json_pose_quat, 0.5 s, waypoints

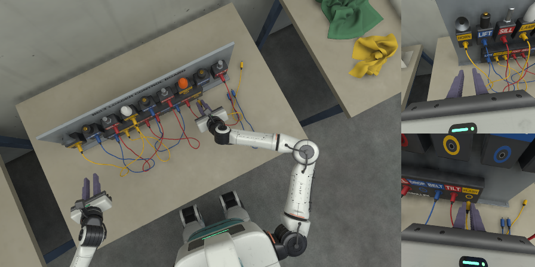R 659 -127 89, 70 9 -71, 13 -99 0, 12. L 487 381 239, 70 9 -70, 13 -99 0, 26. Base. Camera 398 -32 1284, 11 -4 -99, -34 -94 0
{"right": {"position": [0.659, -0.127, 0.089], "rotation": [0.024, -0.922, -0.061, -0.381], "gripper": 0.012}, "left": {"position": [0.487, 0.381, 0.239], "rotation": [0.025, -0.921, -0.060, -0.384], "gripper": 0.026}, "base": [0.000, 0.000, 0.000]}

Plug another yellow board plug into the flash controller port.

{"right": {"position": [0.680, -0.124, 0.089], "gripper": 0.000}, "left": {"position": [0.488, 0.381, 0.239], "rotation": [0.026, -0.922, -0.057, -0.381]}}
